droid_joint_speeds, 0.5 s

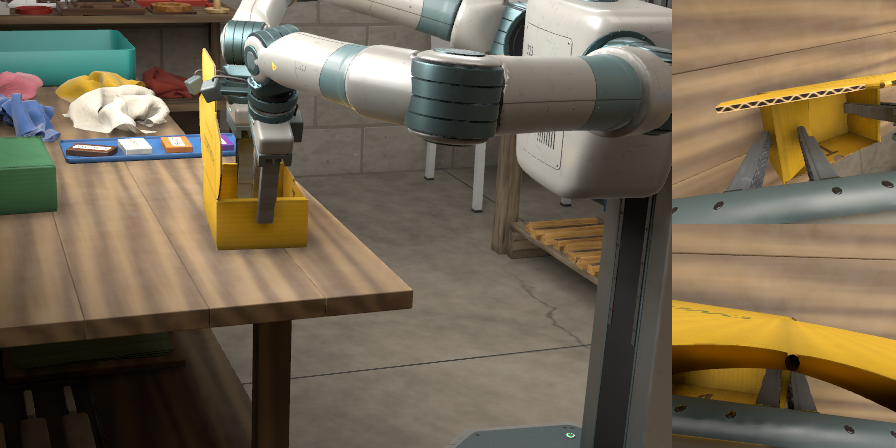R joints 106 29 -112 105 100 -73 71, 587 -125 15, 1 0 -100, 0 -100 0, 9. L joints 97 38 -94 106 104 -68 67, 583 75 67, 0 -38 -92, 0 -92 38, 43. Torso joints 533. Base. Camera 816 1655 549, -20 -93 -30, -98 20 3

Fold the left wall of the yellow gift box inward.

[0.00, 0.00, 0.00, 0.00, 0.00, 0.00, 0.00, 0.97, 0.15, -0.33, -0.22, -0.12, -0.10, -0.34, 0.22, 0.73, 0.000, 0.000, 0.000, 0.000]
